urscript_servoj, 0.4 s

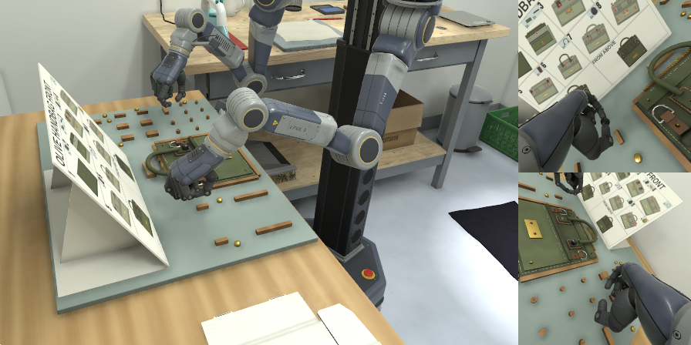R joints 73 18 -52 123 34 -98 -18, 400 -273 73, 0 0 -100, 96 26 0, 11, tips 17 28 106, 18 66 108, 6 43 74, -10 40 66, -22 39 59. L joints 8 42 -27 76 24 -76 -8, 610 81 44, 0 0 -100, -88 47 0, 4, tips 17 -33 106, 19 -60 108, 7 -45 63, -10 -43 56, -22 -42 51. Torso joints 553. Base. Camera 1077 736 640, -60 -58 -55, -72 70 4
servoj([1.2815, 0.3057, -0.9117, 2.1541, 0.5858, -1.7148, -0.3143]) # right
rq_move(226) # right
set_thumb([0.017, 0.028, 0.106]) # right
set_index([0.018, 0.066, 0.108]) # right
set_middle([0.006, 0.043, 0.074]) # right
set_ring([-0.010, 0.040, 0.066]) # right
set_little([-0.022, 0.039, 0.059]) # right
servoj([0.1434, 0.7276, -0.4632, 1.3188, 0.4181, -1.3253, -0.1416]) # left
rq_move(243) # left
set_thumb([0.017, -0.033, 0.106]) # left
set_index([0.019, -0.060, 0.108]) # left
set_middle([0.007, -0.045, 0.063]) # left
set_ring([-0.010, -0.043, 0.056]) # left
set_little([-0.022, -0.042, 0.051]) # left
set_torso([0.553])
set_base([0.000, 0.000, 0.0000])

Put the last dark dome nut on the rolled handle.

servoj([1.2840, 0.3004, -0.9135, 2.1531, 0.5821, -1.7120, -0.3193]) # right
rq_move(225) # right
set_thumb([0.017, 0.028, 0.107]) # right
set_ring([-0.010, 0.040, 0.065]) # right
set_little([-0.022, 0.039, 0.060]) # right
servoj([0.1552, 0.7791, -0.5173, 1.2486, 0.7838, -1.4228, -0.6543]) # left
rq_move(255) # left
set_thumb([0.018, -0.039, 0.103]) # left
set_index([0.019, -0.052, 0.104]) # left
set_ring([-0.010, -0.042, 0.056]) # left
set_little([-0.021, -0.041, 0.051]) # left
set_torso([0.554])
set_base([0.000, 0.000, -0.0001])
